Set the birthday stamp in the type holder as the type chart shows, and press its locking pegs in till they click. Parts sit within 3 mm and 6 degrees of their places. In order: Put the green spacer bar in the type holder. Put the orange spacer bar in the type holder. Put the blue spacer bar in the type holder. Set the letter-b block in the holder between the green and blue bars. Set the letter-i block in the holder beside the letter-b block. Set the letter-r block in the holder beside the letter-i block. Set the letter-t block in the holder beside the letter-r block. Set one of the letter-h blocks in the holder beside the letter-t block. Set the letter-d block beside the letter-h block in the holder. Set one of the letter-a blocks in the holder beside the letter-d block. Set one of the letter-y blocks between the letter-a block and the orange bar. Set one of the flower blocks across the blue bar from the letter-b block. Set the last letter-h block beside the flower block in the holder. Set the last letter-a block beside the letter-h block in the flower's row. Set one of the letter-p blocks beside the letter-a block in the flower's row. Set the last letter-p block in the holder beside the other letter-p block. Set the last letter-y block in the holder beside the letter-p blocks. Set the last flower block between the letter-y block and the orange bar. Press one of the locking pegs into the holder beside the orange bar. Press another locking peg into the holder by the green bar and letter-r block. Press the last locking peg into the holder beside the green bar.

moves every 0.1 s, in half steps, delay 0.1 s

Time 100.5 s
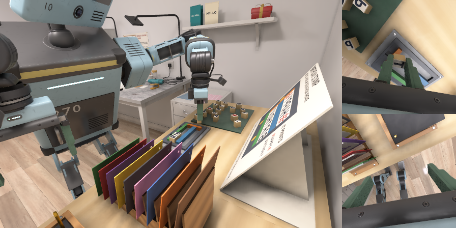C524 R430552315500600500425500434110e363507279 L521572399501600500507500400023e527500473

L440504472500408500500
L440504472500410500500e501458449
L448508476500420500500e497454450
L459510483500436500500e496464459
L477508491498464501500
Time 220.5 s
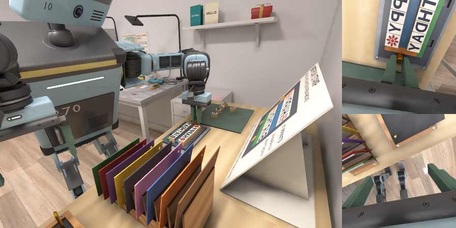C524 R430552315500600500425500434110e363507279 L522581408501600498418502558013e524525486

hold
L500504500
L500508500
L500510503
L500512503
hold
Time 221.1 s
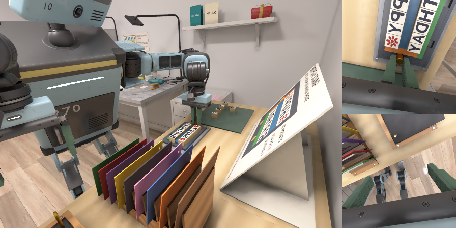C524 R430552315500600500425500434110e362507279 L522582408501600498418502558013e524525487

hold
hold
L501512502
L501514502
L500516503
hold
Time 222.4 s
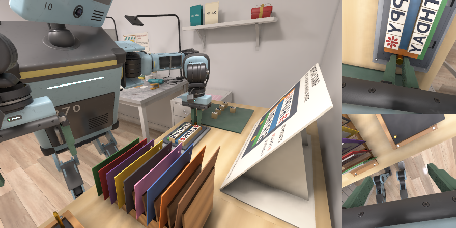C524 R430552315500600500425500434110e362507279 L522583408500600498418502558013e524525487

L500496503500500500507
L500498500
hold
L502488499
L500462500
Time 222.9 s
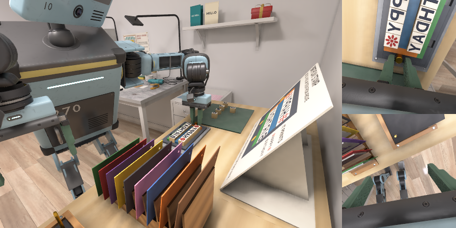C524 R430552315500600500425500434110e363507279 L522583409500600498418502558020e524525487

L500458500
L500478500
hold
hold
L500500500
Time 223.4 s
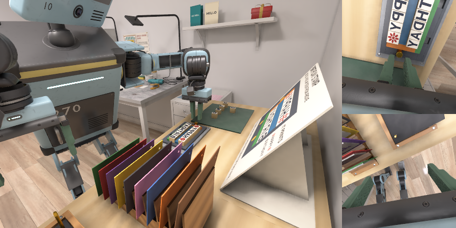C524 R430552315500600500425500434110e363507279 L522576408500600498418502558020e524524487

hold
B500500504
B500500515
B500500531
B499500546
B499500558
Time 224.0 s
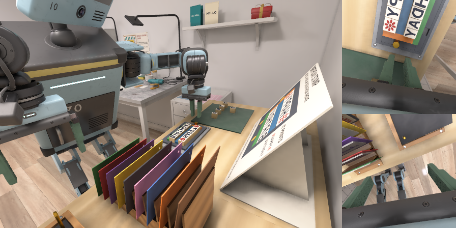C524 R438552318500600500431500428110e374507278 L522576419501600498414502551020e517524498

B500500566
B500500570
B500499570
B500499566
B500500556
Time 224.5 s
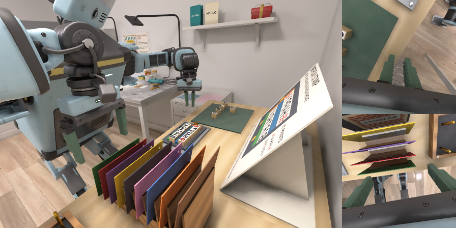C524 R461552333500600500451500413110e409507278 L518576452501600498404502528020e493524526

B500500544
L500500500501500502500 B500500529
B500500513
hold
hold
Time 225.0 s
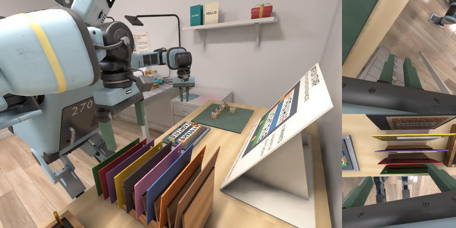C524 R469552340500600500460500408110e422507280 L514576464501600498402501518020e483524535

R502498472500490500460 L509482508 B500500501
R506498439500480500460 L520460517
R509498406500470500460 L531440527
R509498384500462500460 L543432535
R511498375500458500460e438514477 L548428541503500500500
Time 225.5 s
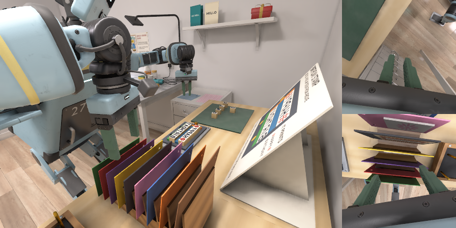C524 R471552322500600500480500402064e412511275 L520565469501600498402501518020e482522536

R511498375500456500465e446510483 L549432542
R511502375500456500500e456510488 L544446536503500500500
R511514380500460500500e464516489 L532466528
R511544393499464498500e472522492 L519482516501500502500
R510576407499468498500
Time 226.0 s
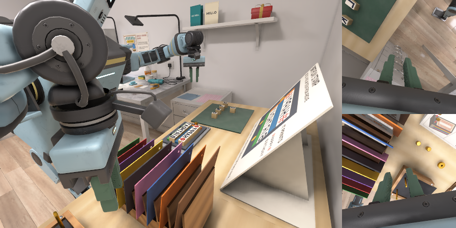C524 R474556290500600501517501401029e401515271 L529552478500600500402500518020e483520535

R510596413499470498500
R510594416499472498500
R507578431499476498500
R505560451499482498500
R505532475499490498500
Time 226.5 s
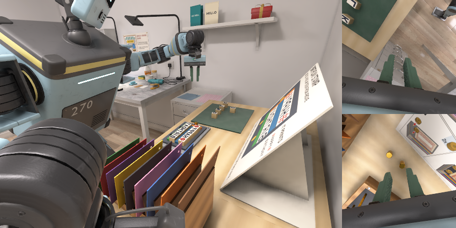C524 R476577270500600500540500408029e399523270 L529552478500600500402500518020e483520535

hold
hold
hold
R498520504
R495540507
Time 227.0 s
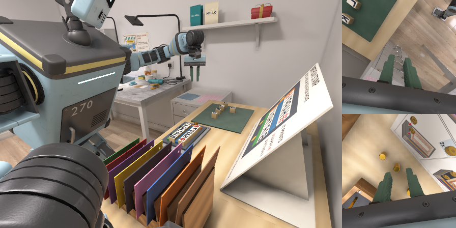C524 R476580270500600500541500409029e399524270 L529552478500600500402500518020e483520535

R495540504e497506500
R500526503
R501512502
R498506501500500500471
hold
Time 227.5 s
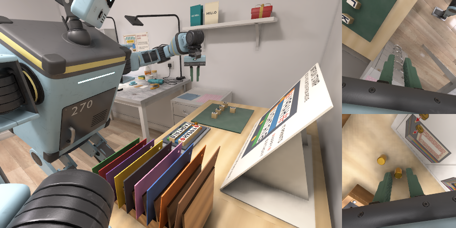C524 R475586270500600500541500409027e398525270 L529553478500600500402500518020e483520535

hold
hold
R500498500
R500486500
R500470503500502500500
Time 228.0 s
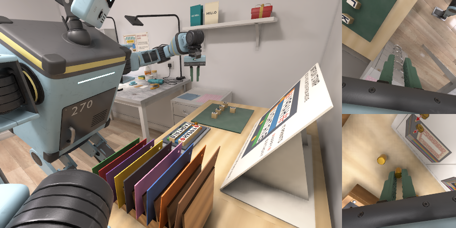C524 R475585270500600500541500409012e398525270 L529552478500600500402500518020e483520535

R495456522500506500500
R491446547501510502500
R487430569501516502500
R487420580500518500500
R487414587500520500500e510466502
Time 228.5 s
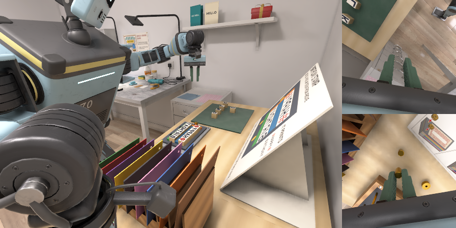C524 R473569284501600500531500405013e397520270 L529552478500600500402500518020e483520535

R489412588501520502500
R493412587501520502500
R496418590501522502500
R498452602500524503500
R501486615500526503500e554476517
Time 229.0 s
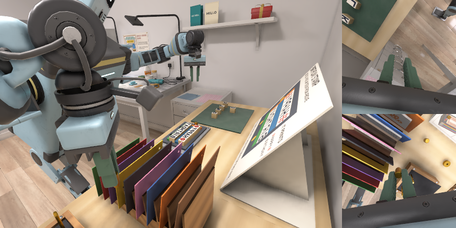C524 R471549308500600500511500401013e405512272 L529552478500600500402500518020e483520535

R507506620500528500500
R512512622500530500500
R517514622503530500500
R520514619503530500500
R525520618500530500500e589482558
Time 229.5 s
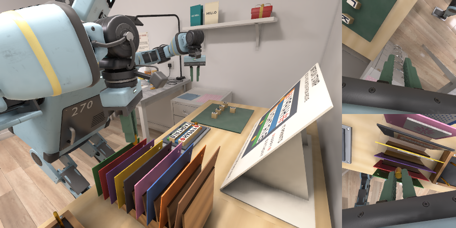C524 R474552341500600500484500401013e426508282 L529552478500600500402500518020e483521535

R529528614500530500500 Le498496501
R534540608502528499500
R537552602502526499500
R539564598500526500500
R543562597502526499500
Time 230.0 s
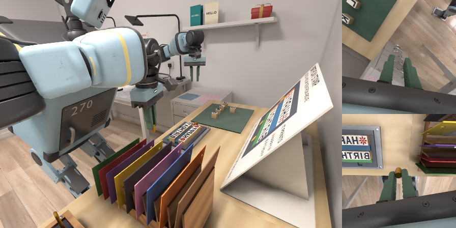C524 R483563370499600499459499409013e448509301 L529553478500600500402500518020e483520535

R548560596502526499500
R549558592500524497500
R544550576500520497500
R534538558502516499500
R520520530
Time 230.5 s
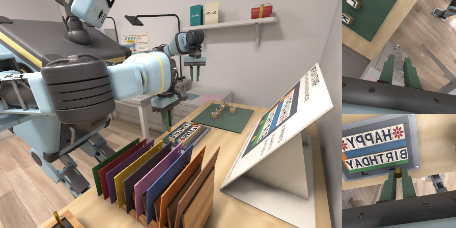C524 R494577392500600500442500418013e461517322 L529552478500600500402500518020e483520535

hold
hold
hold
R498508501499500498500
R495514504
